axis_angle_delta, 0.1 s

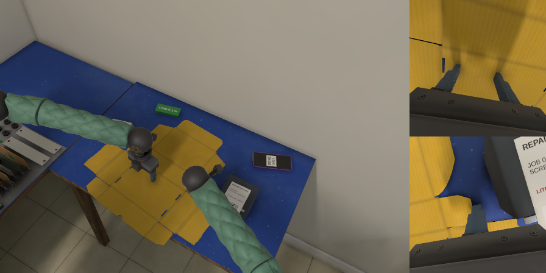R 796 -150 22, 34 -2 -94, -2 -100 1, 0. L 736 95 15, 0 0 -100, -3 -100 0, 70. Base. Camera 247 -460 1154, 53 33 -78, 57 -82 5

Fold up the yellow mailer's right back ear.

right position: -0.2 0.5 1.0; rotation: 0.60 -0.09 -0.79 2.6
left position: 0.0 0.0 -1.3; rotation: 0.04 0.37 -0.93 0.1; gripper: 7.0
base: 0.0 0.0 0.0
